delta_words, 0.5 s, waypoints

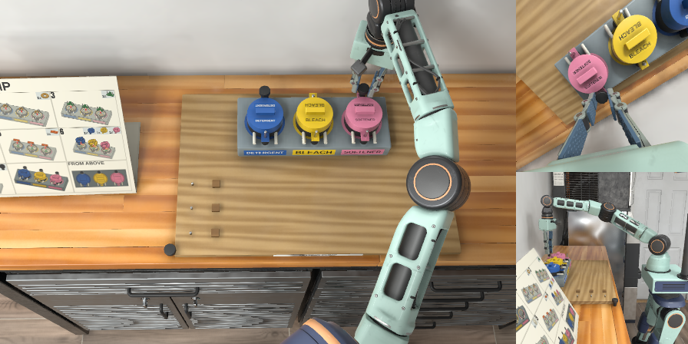R 254 1104 724, 0 100 0, -94 0 33, 25. Base. Camera 1239, 1 91 42, 100 -1 0

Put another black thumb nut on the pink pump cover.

R down 4 cw 35 close 9
